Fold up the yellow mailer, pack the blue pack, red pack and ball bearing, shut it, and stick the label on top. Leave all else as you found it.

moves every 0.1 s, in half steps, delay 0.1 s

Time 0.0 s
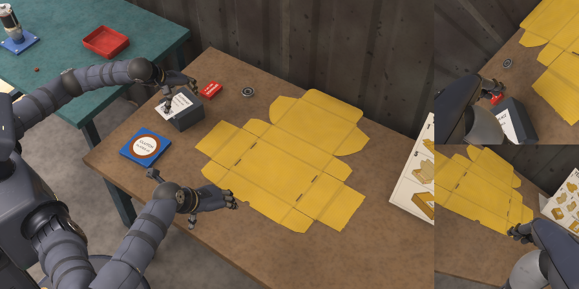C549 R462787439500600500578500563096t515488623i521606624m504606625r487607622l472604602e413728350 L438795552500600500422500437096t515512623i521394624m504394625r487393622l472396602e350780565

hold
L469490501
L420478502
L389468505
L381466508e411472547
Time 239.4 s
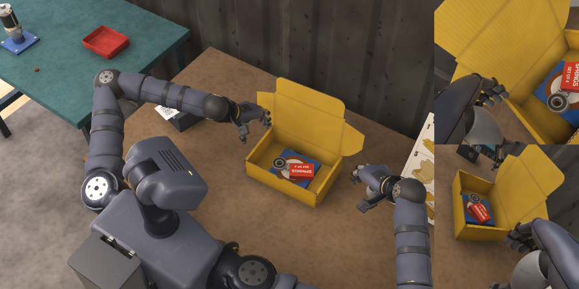C549 R565794453494598517466482592062t515508624i521585625m504585625r487586622l472588609e566768348 L494798519509599506417510445071t515497625i521410625m504410625r487410621l472408608e395747524

L442466591506546489500
L456476592504544489500
L468482590504544490500
L483490588504546489500
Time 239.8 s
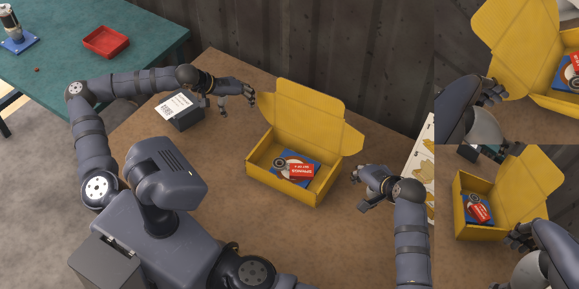C549 R565793453494598517466482592062t515508624i521585625m504585625r487586622l472588609e566768348 L483791539519598504405519476071t515497625i521410625m504410625r487410621l472408608e372753522

L493498586502548488500e526552515
L511510575500550488500e553554519
L528522560498552486500e581544522
L553532534498552486500
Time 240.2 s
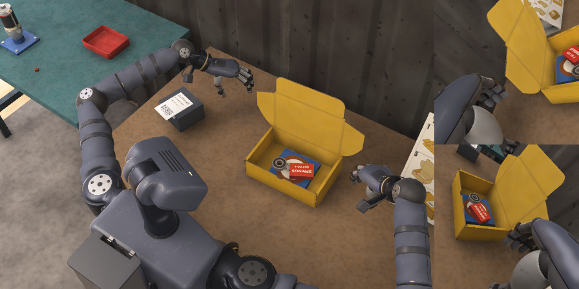C549 R565794453494598516466482592062t515508624i521585625m504585625r487586622l472588609e566768348 L483792556528596496405528512071t515497625i521410625m504410625r487410621l472408608e377763524

L572542508498550486500
L555534497498534489500
L523514498499514496500
hold
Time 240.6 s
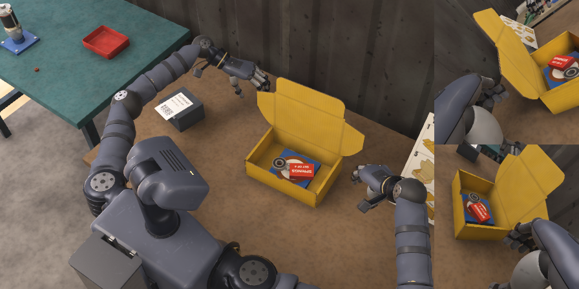C549 R566794453494598516466482592062t515508624i521585625m504585625r487586622l472588609e566768348 L496799558534593484416537539071t515497625i521410625m504410625r487410621l472408608e400771527

hold
hold
hold
R471510536508510503500t500507500i500494500m500494500r500494500l500494500 L500502502t500495500i500507500m500506500r500507500l500505501
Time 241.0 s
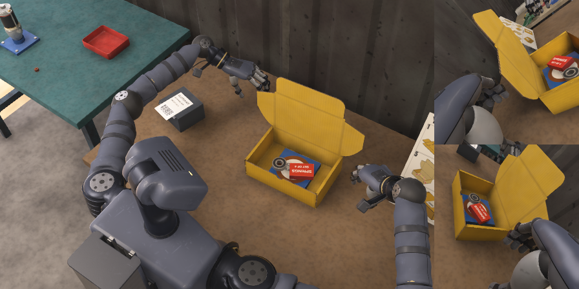C549 R565794453494598516466482592062t515508624i521585625m504585625r487586622l472588609e566768348 L495798558534593484416537539071t515497625i521410625m504410625r487410621l472408608e401771527

R441518573515520505500t500513500i500488500m500488500r500488500l500487500 L499500504t500489500i500513500m500512500r500513500l500512501
R430522587519524505500i500488500m500488500r500488500 L499500506t500489500i500513500m500512500r500513500l500513501
R430522587522524504500t500511500i500488500m500488500r500488500l500489500e513510543 Lt500489500i500512500m500512500r500512500l500511500
R431522583522522504500t500509500i500488500m500488500r500488500l500488500e513512551 Lt500490500i500512500m500512500r500512500l500511500
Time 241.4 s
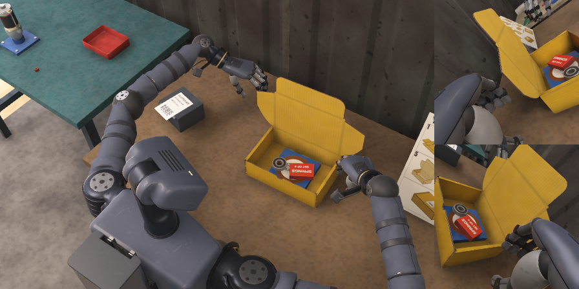C549 R554797469494596528481471594039t515520624i521574625m504574625r487575622l472576609e567770353 L495799558534593484416537539050t515487625i521423625m504421625r487422621l472420609e402771527

R429522579522522504500t500509500i500490500m500493500r500490500l500493500e513518565 L500500498t500490500i500512500m500512500r500512500l500511500
R429524579520522501500t500508500i500495500m500494500r500495500l500495500 Lt500490500i500507500m500511500r500507500l500510500
R431520583520522501500t500503500i500497500r500497500l500497500 Lt500490500i500505500m500505500r500505500l500505500
R433526580520522501500i500499500m500499500r500499500 Lt500498500m500501500l500503500
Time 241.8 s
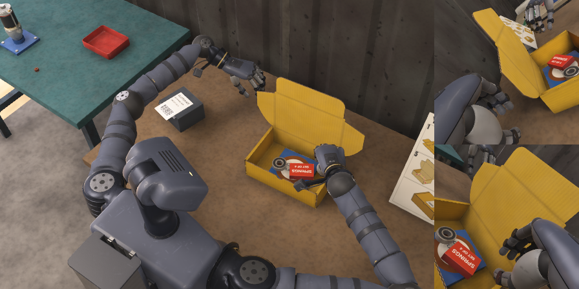C549 R539802487499591542497458591019t515529624i521563625m504564626r487564622l472567609e570774368 L495799558534593484416537539025t515475625i521435625m504435625r487434621l472433610e402772527

R439534571520520499500t500504499i500496499m500498499 Lt501487496i500510498m500504499
R460548546514514498500t500501500i500499500m500499500 Lt500499500i500501500m500501500
R483564517t500503499i500498499m500498499 Lt501488497i500504499m500503499
R497560504t501507498i500497499m500498499 Lt499504501i500496501m500499500
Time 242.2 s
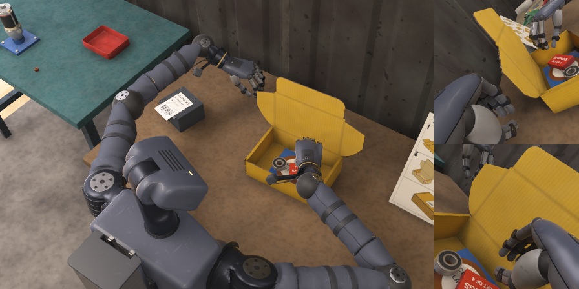C549 R529811500504585552507448585015t515532624i521561625m504562625r487563622l472565609e568789386 L495799558534593484416537539013t516467623i521440625m504438625r487436621l472435610e402771527

R500548500502500500500t500500501i500501500m501500500 Lt499502501
R500538500m500501501
R498528500t499496501i500503501
R498516500
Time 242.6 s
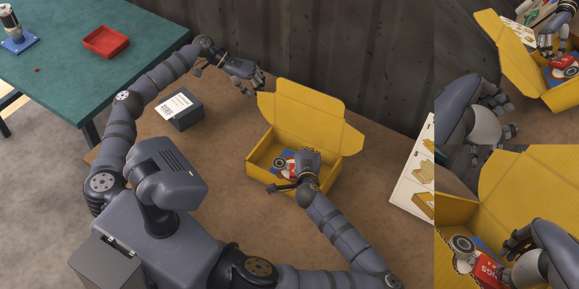C549 R529821501504585553507447585013t515534624i521561625m504562625r487563622l472565609e566796385 L495799558534593484416537539016t515469624i521438625m504437625r487436621l472435610e402771527

hold
Rt500494501
Rt500493502
Rt500492502
R502506500t500491503
Rt500491503e502494500 L509500495
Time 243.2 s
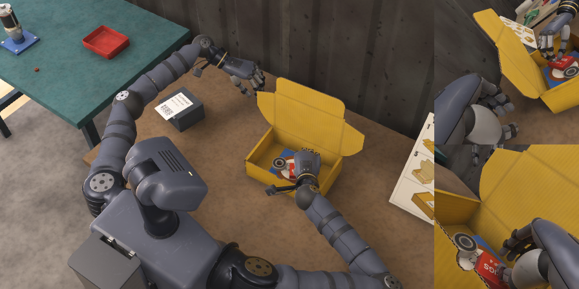C549 R529822500505585553507447584012t515536623i521562625m504562625r487563622l472565609e566797384 L495799558534593484416537539016t515469624i521438625m504437625r487436621l472435610e402771527

Rt500490503 L530500481
Rt500489502 L536500466
L514500454
R500510500t500488502 L487498449500498500500e441498500
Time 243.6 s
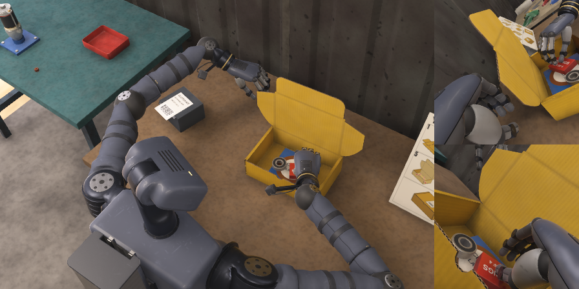C549 R529822500504585553507447584013t515535624i521562625m504562625r487563622l472565609e566796384 L500798554534593484416537539016t515469624i521438625m504437625r487436621l472435610e403772527

L473498447500496500500e431498498
Rt499487502 L473498445500492500500e434496497
L484496442500486500500e432488492
Rt500487502 L494488438500476500500i501499500e441482492
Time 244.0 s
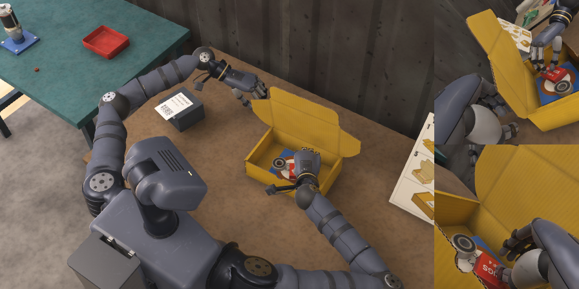C549 R529822501504585553507447584014t515534624i521562625m504562625r487563622l472565609e566796384 L496798542534593486414537536016t515469624i520438625m504437625r487436621l472435610e390771527

Rt499487503 L507480438500466500500e453466490
L517476446500460500500i501497501e469452493
Rt499486503 L524478457500460500500i501496501e489438494
L526482468500462498500i501495501e501434494
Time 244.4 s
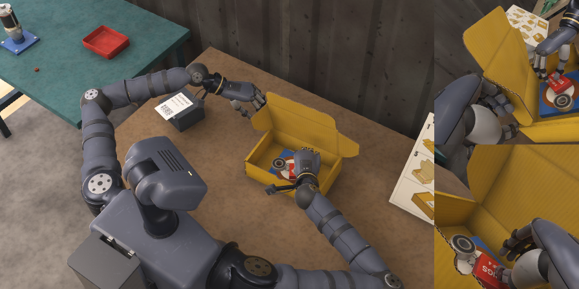C549 R529821501504585553507447584014t515533624i521562625m504562625r487563622l472565609e566796384 L496795531536593495408536514015t515469624i521440625m504437625r487436621l472435610e379764525

Rt500486502 L526484476500462498500i501496501e513446496
L528490480500462500500e524468500
L529492485502462502500m501498501e535496506
Rt503486502 L535492488502456502500
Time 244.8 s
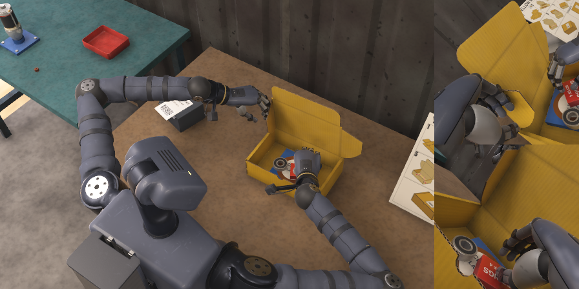C549 R529821501505585553507447584015t513532625i521562625m504562625r487563622l472565609e566796384 L500792526537593505408537486016t515469624i522436626m503439624r487436621l472435610e380754524

L533492496502454500500
Rt504485502 L513494504502486498500
L490502512502526500500
L478504521500542500500i500499500
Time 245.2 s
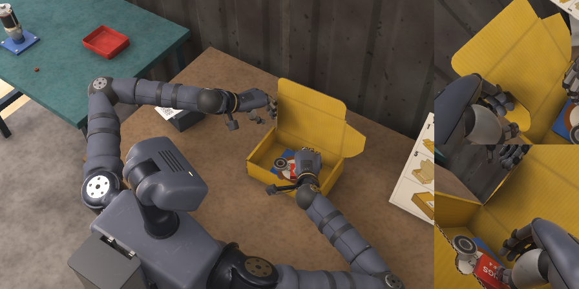C549 R529821500505584553507446584015t514533624i521562625m504562625r487563622l472565609e566796384 L505791524534593514414537465017t515469624i522437626m504437625r487436621l472435610e388754525

L478504523500540500500
L482504523500538500500
Rt504485502 L483506528500538500500i499499500e487536502
L481508529500538500500i499500500e495556505
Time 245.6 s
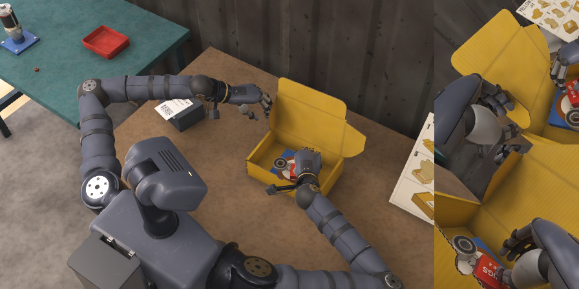C549 R529821500505584553507446584015t514532624i521562625m504562625r487563622l472565609e566796384 L500791528537593503407537493017t515469624i521437626m504437625r487436621l472435610e380755524

L474514544500538500500e501554504
L468516566500538500500
L474512554500528500500i500501500
Rt504484502 L490506525500514500500
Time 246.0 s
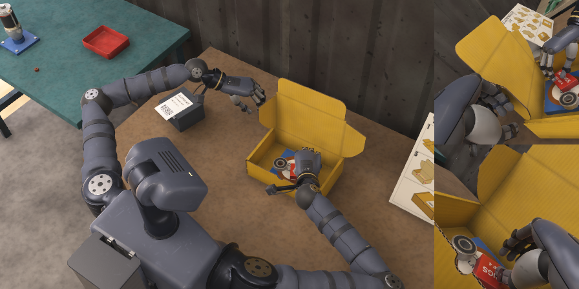C549 R529821500505584553507446584015t514532624i521562625m504562625r487563622l472565609e566796384 L494794538536593493409537519017t515469624i521437626m504437625r487436621l472435610e381767525

hold
hold
R498510500t504483502i500502500m500502500r500501500l500502500 L495498495500496500500
R501486494498502502500t504480501i500504500m500504500r500504500l500504500 L463484467499486496500
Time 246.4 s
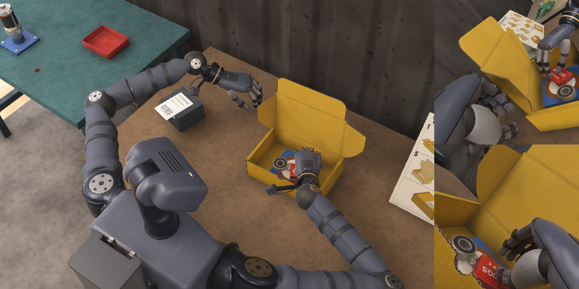C549 R529821501505584553507446584016t515531624i521562625m504562625r487563622l472565609e566796384 L493794540536593490411537525017t515469624i521437626m504437625r487436621l472435610e382768526

R502460486496502501500t504480501 L438472436499474494500
R501452470494502499500t501486500 L457478421499472494500
R502458456492500501500t498506500 L494490420499474494500e457460480
R508468453489500502500t497513500 L515500423499476494500
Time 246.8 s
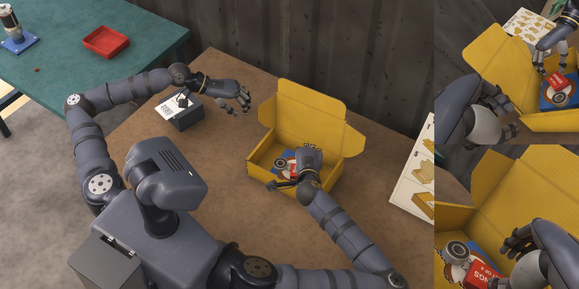C549 R529815497505586551508449586039t519512625i521566625m504566626r487567622l472568609e568792383 L484790529541591496409541510017t515469624i521437626m504437625r487436621l472435610e366765521

R520474453492496501500t497514499 L532506432499478494500
R526478454492490499500 L543512440499480496500
R532480455492486501500t499504499 L550514444501482496500e557522524
R545484461494482501500 L557516451501482496500e566548528
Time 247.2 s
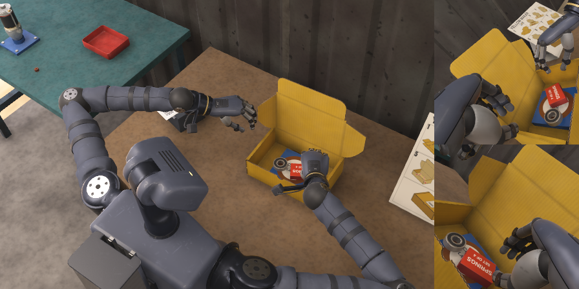C549 R533809486503589545506455589026t516525625i521566625m504566626r487567622l472568609e570783372 L490791514544590503411544495017t515469624i521437626m504437625r487436621l472435610e368758521

R562490472496480501500 L562518460499482494500e579548524
R569490479498478502500 L563518464501482494500e588540519
R572488484498478500500 L565520467501484494500
R575488489498478500500e496496487 L568522471501484494500
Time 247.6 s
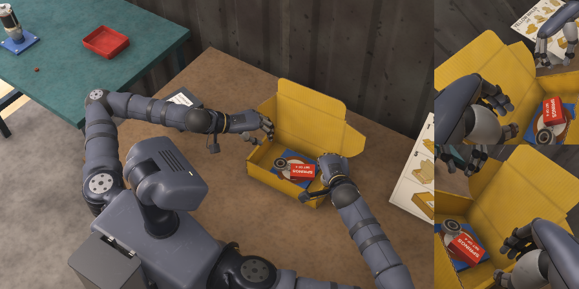C549 R545806479496591542492458590024t515527624i521566625m504566626r487567622l472569609e569774360 L504795504547588509414547483017t515469624i521437626m504437625r487436621l472435610e385768526

R574488493498478500500e498514500 L571524476503484496500
R582488496498474500500e502520514 L580530481503482496500
R597482503498468500500 L593540488503478494500
R601480513498464500500 L584548494503480494500
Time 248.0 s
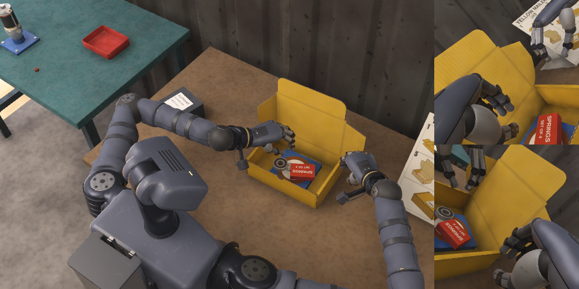C549 R562803477489591539477459588024t515527624i521566625m504566626r487567622l472569609e569776359 L520801499548586516418551473017t515469624i521437626m504437625r487436621l472435610e407776526

R587482525498466500500 L547554498
R573484533498468498500 L516556501500496498500
R552488539497470495500 L502550502e501532492
R526496547496472497500 L500536502e499518496
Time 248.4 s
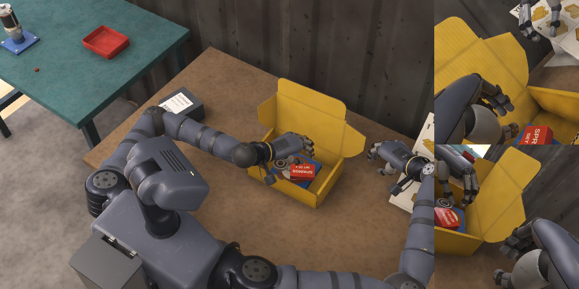C549 R582799481479592534454460579024t515527624i521566625m504566626r487567622l472569609e571778378 L532812498548585522422553466017t515469624i521437626m504437625r487436621l472435610e420786522

R511504551496476497500 L500526502e499514496
R508504550498478498500 L500526500e499514496
R503502541498480498500 L498524500
R500500522 L498524500
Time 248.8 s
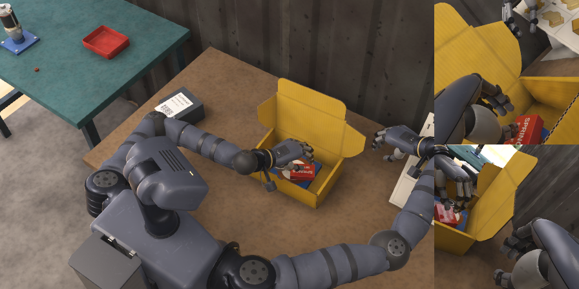C549 R586799492474592529439461569024t515527624i521566625m504566626r487567622l472569609e567775404 L532819498548585522422553466017t515469624i521437626m504437625r487436621l472435610e420790521

L498522500
L500516498
L502512500t500505501
Lt501507502
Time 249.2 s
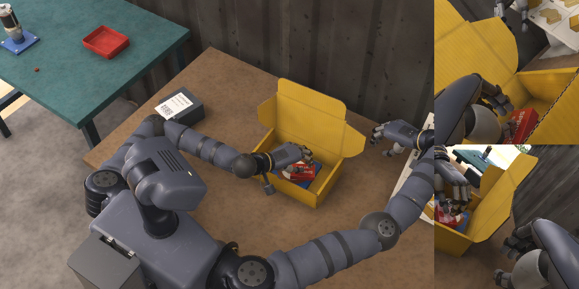C549 R585798494474593527435462566024t515527624i521566625m504566626r487567622l472569609e565772411 L532822498549584522423554466012t514464623i521437626m504437625r487436621l472435610e419792520

Lt501508502
Lt501510503
Lt501511503
R502502500 Lt501512503
Lt501513503
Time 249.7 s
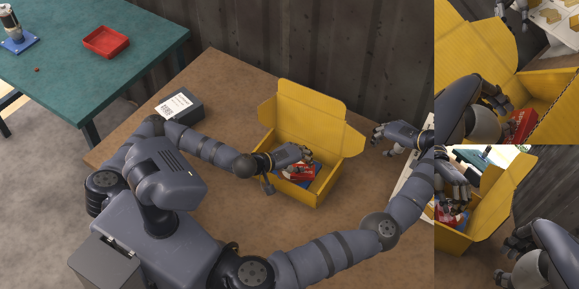C549 R586798494474593527436463567024t515527624i521566625m504566626r487567622l472569609e565772411 L532822498549584522423554466011t515464623i521437626m504437625r487436621l472435610e419792520

Lt501514503
Lt501515503
Lt501515503
Rt500502500i500498500m500497500r500497500l500497500 Lt501516503
R485500514t500504500i500496500m500496500r500496500l500496500 Lt501517503
R465500528500498500500t500502500i500499500m500499500
R453500514t500506499i500497499m500498499 Lt501518503
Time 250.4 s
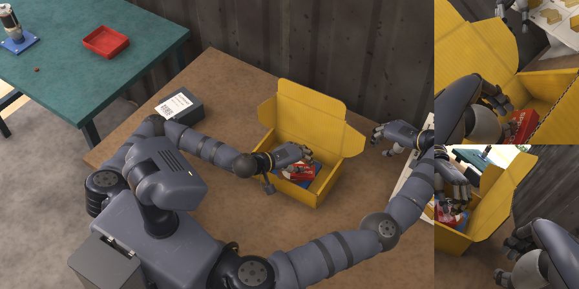C549 R585799495474593527436462567021t515528624i521564625m504564626r487565622l472566609e565773411 L532822498549584522423554466013t515465624i521437626m504437625r487436621l472435610e419792520

R454498486500500500500t500501500i500499500m500499500 Lt502519503
R460498461500504500500t500504499i500498499m500498499e527520417 Lt501519502
R460498452502506500500t501510497i500495499m500496499e525512413 Lt501520502
R455496458502510500500t501516495i500491498m500495498 Lt501520502
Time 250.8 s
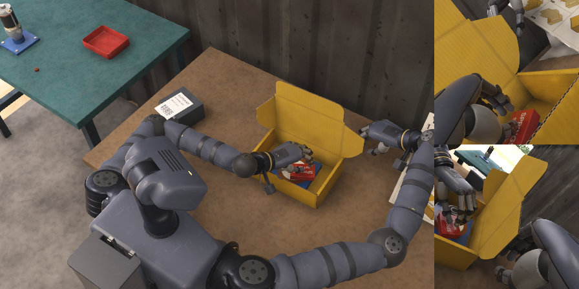C549 R574798494475593526436463567015t515532624i521562625m504562625r487563622l472565609e568777400 L532821498549584522423554466014t516466624i521437626m504437625r487436621l472435610e419792520

R449494465500518502500t501512496i500494498
R443486476500528502500t499491503i500505502m500503501 Lt500520503
R441476488500538500500i500509503
R445476503500546500500i501510503 Lt500520503
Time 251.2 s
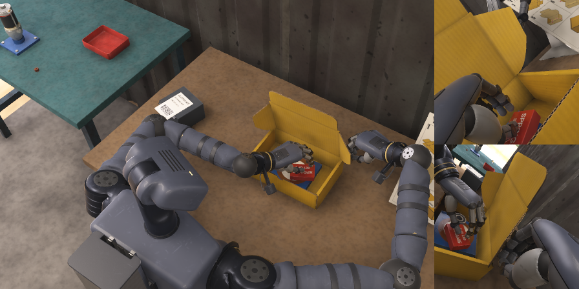C549 R564797486479593530446463576000t516543621i521555623m504558624r487563622l472565609e571778381 L532821498549584522423554466015t516468623i521437626m504437625r487436621l472435610e419792520

R451476514500550502500i501508502
R460480521500552502500i501506501 Lt500520503
R467486525502554500500
R471488527502552498500m501502501
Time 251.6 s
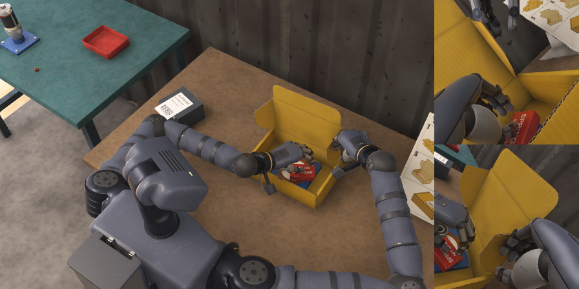C549 R554792488491593535478464591016t515531624i521564626m503561625r487563622l472565609e571772372 L532821498549584522423554466016t515468624i521437626m504437625r487436621l472435610e419792520

R476490530500550498500e502480535 Lt501521502
R495494517500518498500i501501500
R515500496500476498500
R531506485500456500500i501500500
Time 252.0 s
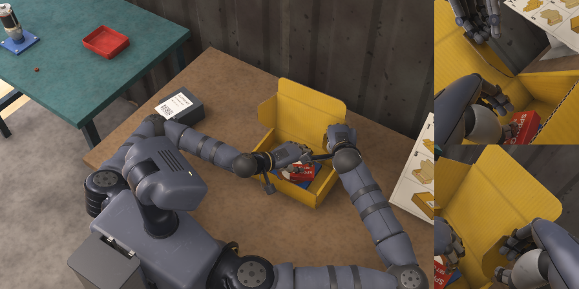C549 R550790492502593537505463593017t515531624i521565626m504563626r487563622l472565609e571769376 L532821498549584522423554466016t516468624i521437626m504437625r487436621l472435610e419792520

R535508484500452500500i500499500
R539508488500450500500
R544510489500448500500
R560512492500452500500i499500500
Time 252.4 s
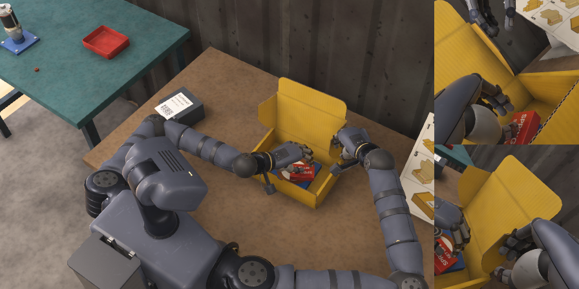C549 R557792488489593535472463589017t515531624i522563626m504563626r487563622l472565609e571771373 L532821498549584522423554466016t515468624i521437626m504437625r487436621l472435610e419792520

R576516493500460500500
R556512495500474500500i499499500
R522506500 Lt500520502
hold
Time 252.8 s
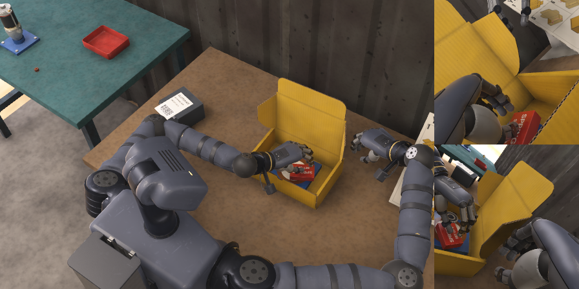C549 R569794486479593531448463577017t515531624i521563626m504563626r487563622l472565609e571775382 L532821498549584522423554466016t515469624i521437626m504437625r487436621l472435610e419792520

hold
R500502502500500500500 Lt499520502
hold
R507486509498508500500t500494500i501506500m500506500r500506500l500507500
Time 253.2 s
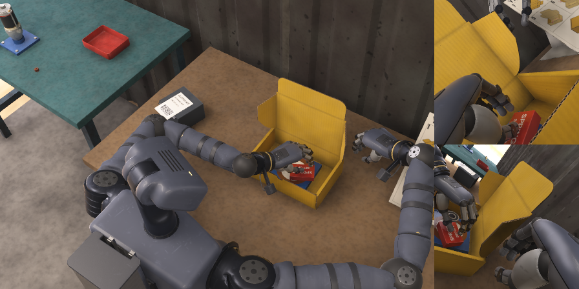C549 R570794486479593531447463576016t515531624i520562626m504563626r487563622l472565609e571775383 L532821498549584522423554466016t515468624i521437626m504437625r487436621l472435610e419792520

R521448532494528497500t500485500i501515500m500515500r500511500l500513500
R522414550491544494500t500480500i500520500m500519500r500517500l499519500e502440523
R499402555487552494500m500515500l500515500
R470402554487554496500r500511500
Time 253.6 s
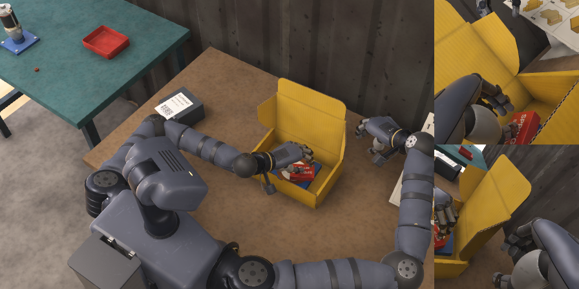C549 R573784492486594530462467586042t515519625i521575626m504575626r487573622l472577610e571769386 L532821498549584522423554466016t515469624i521437626m504437625r487436621l472435610e419792520

R448408552488552498500
R430416551488550498500r500503500
R418428551488550498500e468412555 Lt500519502
R410440549488552500500
